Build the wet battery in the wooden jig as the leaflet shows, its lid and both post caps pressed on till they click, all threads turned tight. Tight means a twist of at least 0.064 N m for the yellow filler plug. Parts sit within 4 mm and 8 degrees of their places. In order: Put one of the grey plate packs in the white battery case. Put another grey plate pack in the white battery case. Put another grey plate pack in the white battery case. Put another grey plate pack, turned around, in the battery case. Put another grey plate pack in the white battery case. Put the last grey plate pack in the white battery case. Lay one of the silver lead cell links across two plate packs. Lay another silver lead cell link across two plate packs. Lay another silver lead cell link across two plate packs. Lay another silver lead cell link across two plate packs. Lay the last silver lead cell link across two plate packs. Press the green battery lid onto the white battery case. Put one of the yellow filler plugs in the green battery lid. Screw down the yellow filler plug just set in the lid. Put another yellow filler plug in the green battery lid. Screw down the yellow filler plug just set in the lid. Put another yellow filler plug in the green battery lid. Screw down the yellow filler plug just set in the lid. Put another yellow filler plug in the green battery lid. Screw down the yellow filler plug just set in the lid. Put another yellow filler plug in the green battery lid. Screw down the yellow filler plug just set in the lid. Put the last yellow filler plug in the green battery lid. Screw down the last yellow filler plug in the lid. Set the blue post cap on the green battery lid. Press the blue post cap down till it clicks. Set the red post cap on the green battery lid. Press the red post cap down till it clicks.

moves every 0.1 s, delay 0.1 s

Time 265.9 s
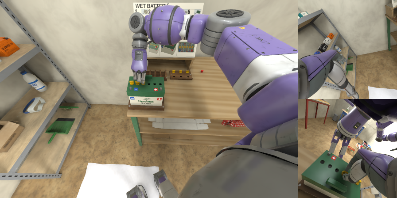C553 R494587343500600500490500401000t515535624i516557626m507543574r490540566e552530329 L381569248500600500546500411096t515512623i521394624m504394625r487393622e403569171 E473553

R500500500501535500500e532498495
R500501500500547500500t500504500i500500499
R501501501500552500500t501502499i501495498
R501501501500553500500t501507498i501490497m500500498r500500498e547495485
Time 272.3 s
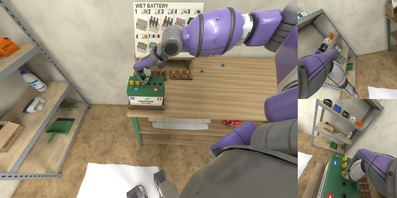C553 R494587343500600500411501546000t515538624i516556625m507544568r490540560e587522317 L381569248500600500546500411096t515512623i521394624m504394625r487393622e403569171 E473553

R500501500500544500500m500500497
R500501500500551499500m500500497r500501498
R499501500500557499500
R499501501500558500500
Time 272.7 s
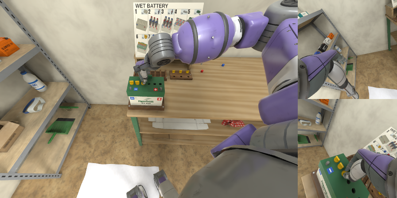C553 R494587343500600499461500592000t515539624i516556625m507544564r490542557e581523321 L381569248500600500546500411096t515512623i521394624m504394625r487393622e403569171 E473553

R500501501500557499500m500501499r500501499e446502518
R500500500500548499500
R499500500500537498500
R500500500500534499500e467496504
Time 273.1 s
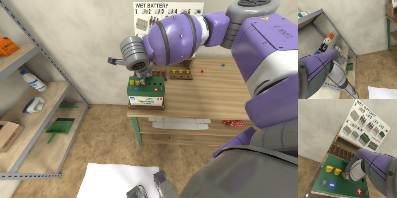C553 R495587343499600500534500594000t513538624i516555625m507545563r490543556e562524328 L381569248500600500546500411096t515512623i521394624m504394625r487393622e403569171 E473553

R500501500500533499500t506512496i502490496e468484502
R500501499499533499500i502491496e468478500
R500500499499533499500t508509497i501494497e471478499
R500500500500533499500t508511497i500492497e474483498
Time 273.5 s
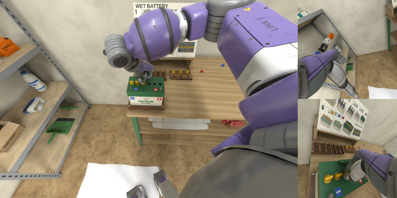C553 R494588344500600500574500568000t511538624i517555625m507545563r490543556e548520329 L381569248500600500546500411096t515512623i521394624m504394625r487393622e403569171 E473553

R500500500500533500500t509512496i500491497e476486497
R500500500500533500500t510513496e479488496
R500500499500528500500t507512497i501490496e483490496
R500500499500488500500t508513497i501489496e508505502
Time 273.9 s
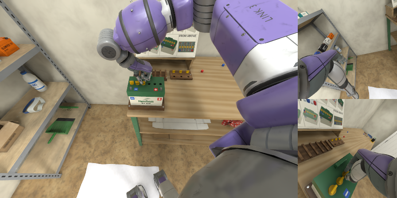C553 R494588344500600501596500526000t507538623i517555625m507545563r490543556e538513327 L381569248500600500546500411096t515512623i521394624m504394625r487393622e403569171 E473553

hold
hold
hold
hold
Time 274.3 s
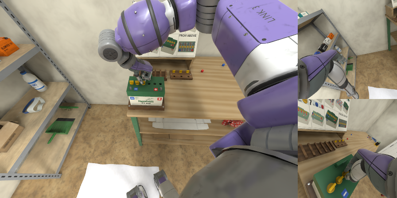C553 R494587343500600501591500541000t508538624i517554625m507545563r490543556e540514328 L381568247500600500546500411096t515512623i521394624m504394625r487393622e403569171 E473553

R500499499499492500500t508511496i501490496m500500501
R500499499499484500500t507504499i500497499m500501503r500499504
R500496499499481500500t507496500i499505500m500497507r500498508
R500493500500482500500t506494501i499508501m500497508r500499507
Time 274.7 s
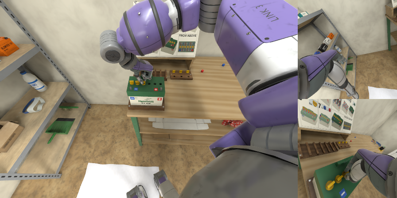C553 R494587343500600500584500554000t510537624i517555625m507545565r490542558e542513328 L381568247500600500546500411096t515512623i521394624m504394625r487393622e403569171 E473553

R501490501500489500500t506494500i499508500m500499507r500499506
R502490502500495500500t505495500i499506500m499501504
R506488508500496499500t501498500i499502500m500500502e508489497
R513486516501494499500t499500500i499500500m500500502r500500501
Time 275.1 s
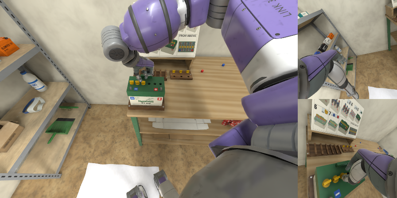C553 R495583344500600500575500566009t516530624i516564625m506544573r490540565e545511327 L381568248500600500546500411096t515512623i521394624m504394625r487393622e403569171 E473553

R521488525502491499500i500499500m500500501
R528496532502488498500
R531504537503486498500
R533511539503485497500e534505495
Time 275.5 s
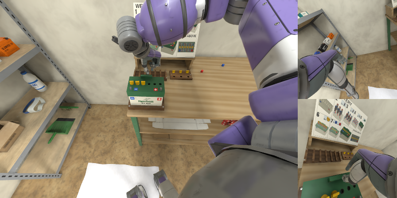C553 R505580356503600502565497576008t515531624i515563625m506543574r490540566e555508326 L381569248500600500546500411096t515512623i521394624m504394625r487393622e403569171 E473553

R532518538503486498500e534514495
R532521537504486498500e534523495
R532523537504486499500e534526493
R532525537504486499500e530525492
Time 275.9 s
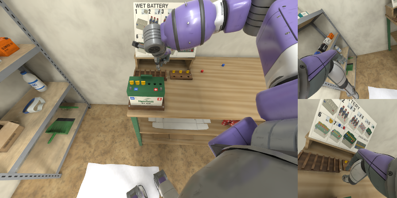C553 R519587372505600507547491588008t515531624i516563625m506543574r490540566e570514324 L381569248500600500546500411096t515512623i521394624m504394625r487393622e403569171 E473553

R531525536504486499500
R531527535504486499500
R532527536504486500500e520521491
R531526536504486500500
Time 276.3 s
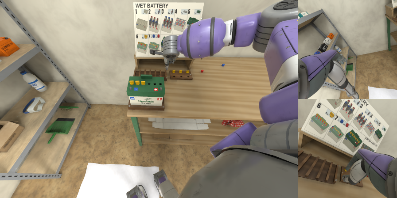C553 R532598388505599513527486595008t515531624i516563625m506543574r490540566e581523320 L381569248500600500546500411096t515512623i521394624m504394625r487393622e403569171 E473553

R531527535504487500500
R528527533504488500500
R523526527503490500500
R516524520502492501500
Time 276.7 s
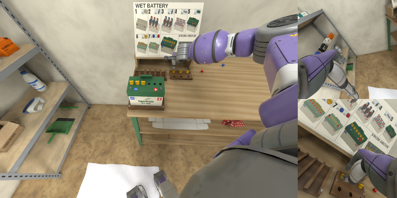C553 R545609403503598518509481598008t515531624i516563625m506543574r490540566e585530318 L381569248500600500546500411096t515512623i521394624m504394625r487393622e403569171 E473553

R509518511
R503512504501498501500
R500506501
hold
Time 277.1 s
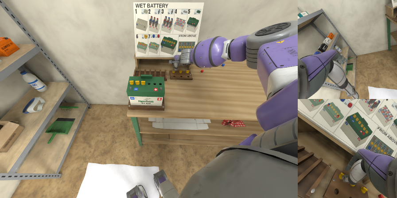C553 R549616407501598520503480598008t515531624i516563625m506543574r490540566e583535319 L381569248500600500546500411096t515512623i521394624m504394625r487393622e403569171 E473553

hold
hold
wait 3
R501505501500502500500
R502510502
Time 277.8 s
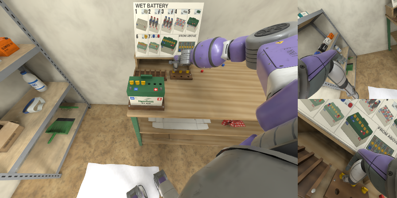C553 R548616407500598520503480598008t515531624i516563625m506543574r490540566e583535319 L381569248500600500546500411096t515512623i521394624m504394625r487393622e403569171 E473553

R501512503501502499500e492505504
R500511503e492504503
R500506502
hold
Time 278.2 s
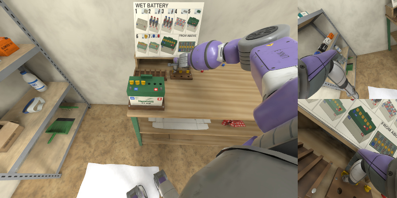C553 R549621408502598521506479598008t515531624i516563625m506543574r490540566e580537321 L381568248500600500546500411096t515512623i521394624m504394625r487393622e403569171 E473553

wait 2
R500500500t500502500i500498500
Rt500504500i500495500
hold
Rt500504500i501495500
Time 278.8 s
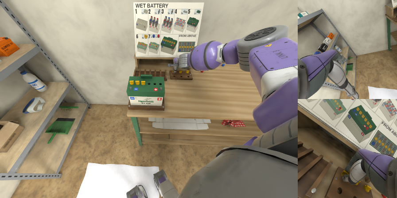C553 R549621408502598521506479598005t515532624i516561625m506543574r490540566e580538321 L381569248500600500546500411096t515512623i521394624m504394625r487393622e403569171 E473553

Rt500503500i501495500
Rt500503500i501495500
Rt500504500i500495500
Rt500501500i500499500
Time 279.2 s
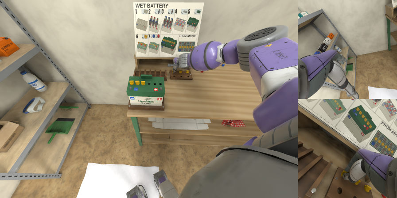C553 R549621408502598521506479598000t515536624i516556626m506543574r490540566e580538321 L381569248500600500546500411096t515512623i521394624m504394625r487393622e403569171 E473553

Rt501504499i501494498m500500499r500500499
Rt501509497i502490496m500500497r500500497
Rt501512495i502487494
Ri502488495m500500497r500500497
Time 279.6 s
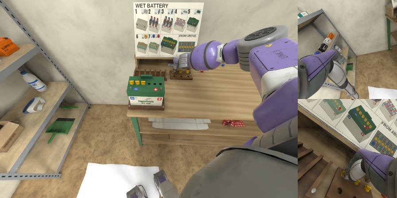C553 R549621408502598521506479598000t515537624i517554626m506543573r490540565e580537321 L381569248500600500546500411096t515512623i521394624m504394625r487393622e403569171 E473553

Rt501514496i502488496m500500497r500500497
Rm500500497
R500500500m500500497r500500497
R500496500
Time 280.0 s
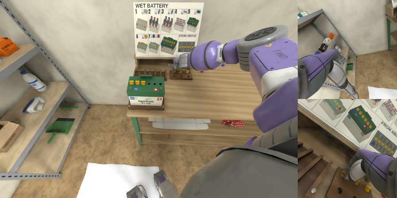C553 R549621408502598521506479598000t515537624i517553626m506544569r490540561e580537321 L381569248500600500546500411096t515512623i521394624m504394625r487393622e403569171 E473553

R499491499500498500500i502487495m500500497r500501497
R496482495499492501500
R493475489498485500500t502512495m500500497r500501498
R487471482498475500500e525483486
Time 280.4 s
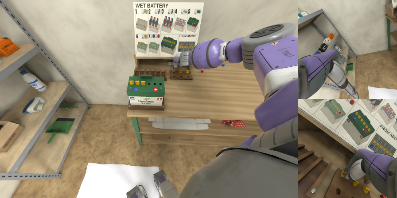C553 R548617407501598520501480598000t515538624i518554626m506544566r490541558e582535319 L381569248500600500546500411096t515512623i521394624m504394625r487393622e403569171 E473553

R484473477497469500500m500501498r500501498e522481487
R486480480498472500500e512479492
R489487485499478500500e505482496
R491491488499483500500e502487498
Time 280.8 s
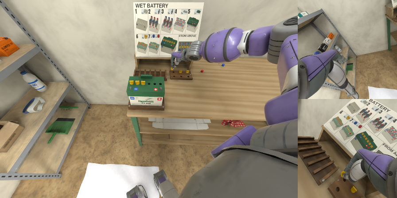C553 R542606399494598516463483591000t515537624i518553626m506544564r490542556e591527315 L381569248500600500546500411096t515512623i521394624m504394625r487393622e403569171 E473553

R492493488498484499500e504495497
R491491488499483499500e508505494
R489490484499479499500t503513496i501488495m500501499r499501500e512515491
R487486481498474499500e511517491
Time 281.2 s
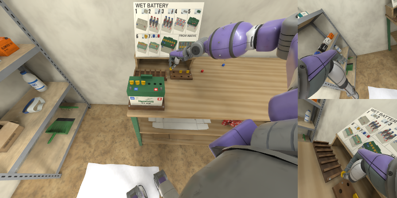C553 R539603393491599513442484580000t515537624i518553626m506545563r490542556e593525313 L381568248500600500546500411096t515512623i521394624m504394625r487393622e403569171 E473553

R485485478498470499500e506514495
R482482475498465499500e499507501
R479479472498460498500e492502506
R477478471499458498500e485499512
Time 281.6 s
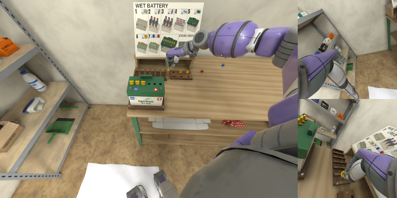C553 R532596384489599507413487548000t515537624i517553625m506546563r489543556e595530311 L381568248500600500546500411096t515512623i521394624m504394625r487393622e403569171 E473553

R476478470499457498500e480496514
R477479470499458497500e477494515
R477478469500457497500e473493518
R477480469500457496500e471493516
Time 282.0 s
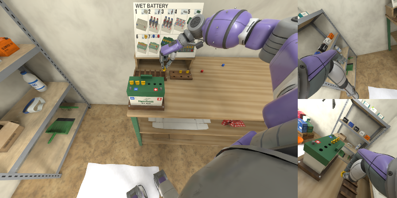C553 R522587371490600500401490489000t515537624i517553625m506546563r489543556e588529316 L381569248500600500546500411096t515512623i521394624m504394625r487393622e403569171 E473553

R478480469501458496500e469493517
R480482472501461497500e470491514
R482486474501465497500e472492512
R485490479501472498500e477494509
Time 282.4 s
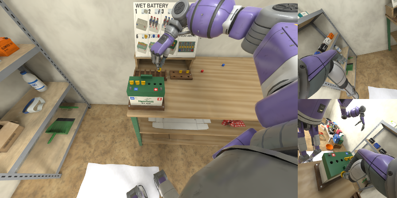C553 R513578358495600497425494434000t515537624i517553625m506546563r489543556e577525323 L381568248500600500546500411096t515512623i521394624m504394625r487393622e403569171 E473553

R487497481501475498500e480497507
R486503482501475498500t504514495i501489496e479498506
R485507480501473499500e478500506
R485513480502473499500e477499506
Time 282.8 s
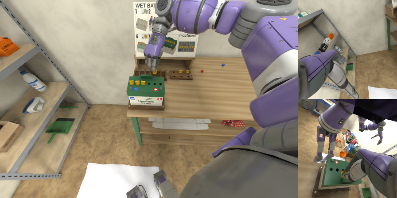C553 R507576350499600498456498410000t515537624i517553625m506546563r489543556e568524326 L381568248500600500546500411096t515512623i521394624m504394625r487393622e403569171 E473553

R488516483502477499500e481500504
R492513489501485500500
R496510494500492500500
R499506498t501513495i502488495
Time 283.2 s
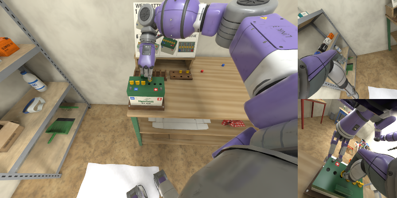C553 R502582343500600500488500401000t517538624i516554626m506546562r489543556e560524328 L381569248500600500546500411096t515512623i521394624m504394625r487393622e403569171 E473553

hold
hold
hold
hold
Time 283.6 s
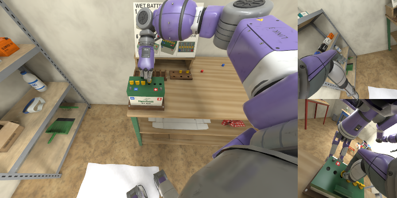C553 R502583343500600500490500400000t516538624i516553625m506546563r489543556e559525328 L381569248500600500546500411096t515512623i521394624m504394625r487393622e403569171 E473553

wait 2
R500500500500499500500
R499501499500497500500
R499503499500495500500
R498504500500494500500
R499505500500495500500
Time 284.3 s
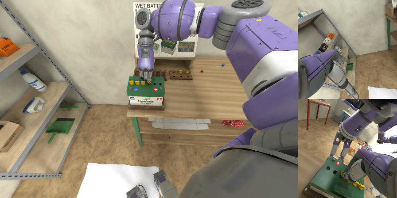C553 R501584342500600500494500400000t516538624i516553625m506546563r489543556e558525328 L381569248500600500546500411096t515512623i521394624m504394625r487393622e403569171 E473553

R500505501500497500500
R501505501
R501505501
R500504501
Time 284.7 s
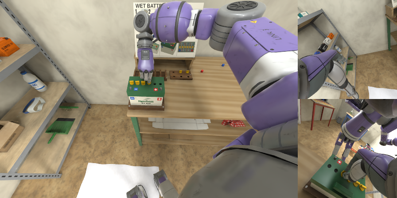C553 R501586343500600500499500400000t516538624i516554625m506546563r489543556e557526329 L381569248500600500546500411096t515512623i521394624m504394625r487393622e403569171 E473553

hold
hold
R500500501500513500500
R500500501500529500500e523498496
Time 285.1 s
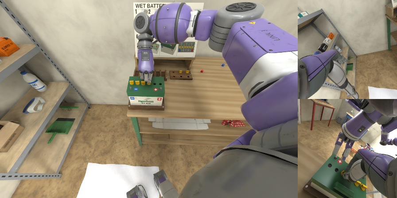C553 R501587343500600500499500400000t516538624i516553625m506546563r489543556e557527329 L381569248500600500546500411096t515512623i521394624m504394625r487393622e403569171 E473553

R500500501501541500500
R500500502501549500500
R501501502500553500500e547498484
R501501502500554500500
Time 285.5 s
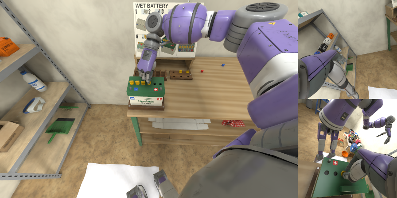C553 R501586343501600500447501415000t516538624i516554625m506546563r489543556e570527326 L381569248500600500546500411096t515512623i521394624m504394625r487393622e403569171 E473553

R501501502500553500500
R501501502500553501500e537493479
R502501501501549501500t501513496
R502501501501544500500
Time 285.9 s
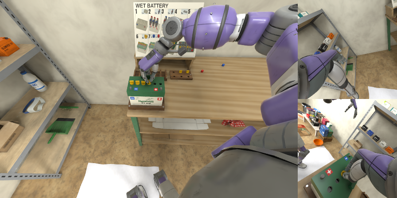C553 R501586343501600500403501477000t516538624i516554625m506546563r489543556e587524317 L381568248500600500546500411096t515512623i521394624m504394625r487393622e403569171 E473553

R501501501500541500500
R501501501500539500500
R502501500500539500500
R502501500500540500500
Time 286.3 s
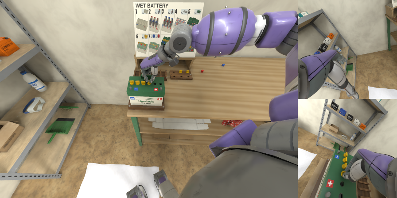C553 R502586343501600500407501537000t516538624i516554625m506546563r489543556e593522313 L381568248500600500546500411096t515512623i521394624m504394625r487393622e403569171 E473553

R501501501500543500500
R501501501500547500500
R501501500501551500500
R501501500501553500500e459495523
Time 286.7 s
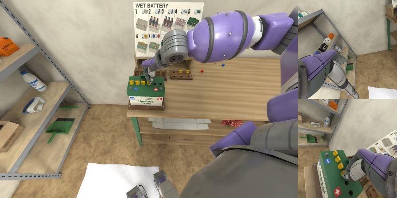C553 R502586343500600499447501585000t516538624i516554625m506546563r489543556e589523316 L381568248500600500546500411096t515512623i521394624m504394625r487393622e403569171 E473553

R501501500500554500500
R501501500500548500500
R500501500500527499500
R500500500500509499500
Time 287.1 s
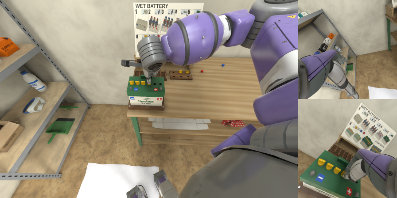C553 R502587343499600500518500598000t515537624i516553625m506546563r489543556e572522325 L381569248500600500546500411096t515512623i521394624m504394625r487393622e403569171 E473553

R501500500
hold
R500500500500496500500t501509497i501492497e503496499
R500498500500486500500t500502499i500498499e513495496
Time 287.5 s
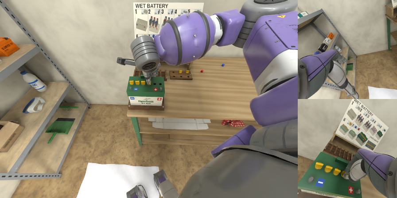C553 R502587343500600500526500596000t515537624i516553625m506546563r489543556e569523326 L381569248500600500546500411096t515512623i521394624m504394625r487393622e403569171 E473553

R500496500499472500500t500499500i500501500
R500493500499456500500t500499500i500501500
R500492500500446501500t500498500i500501500e550500474
R500494499500445501500t500498500i500502500e544500474
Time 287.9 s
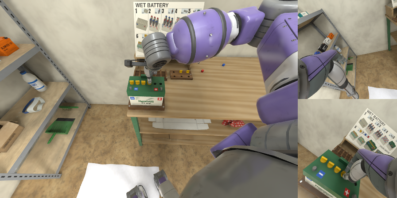C553 R502585343501600499488501599000t515536624i516555626m506546563r489543556e579521321 L381568247500600500546500411096t515512623i521394624m504394625r487393622e403569171 E473553

R500496500500449501500t500496500i499506500m500500502r500499502e531499479
R499500500500454500500t500498500m500498506r500499505e518500487
R499498501500458501500m500499504
R500499501499460501500m500499507r501499505
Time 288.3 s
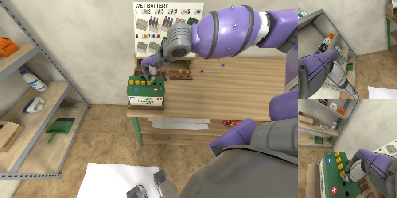C553 R502584343501600500423501564005t515533624i516560625m506545565r489542558e593521313 L381569248500600500546500411096t515512623i521394624m504394625r487393622e403569171 E473553

R500500501499461501500m500501504r501499505
R499500500500460501500
R499499500500461501500m500500502r500499503e488512510
R500500500500456500500m500500502r500499502e481517514
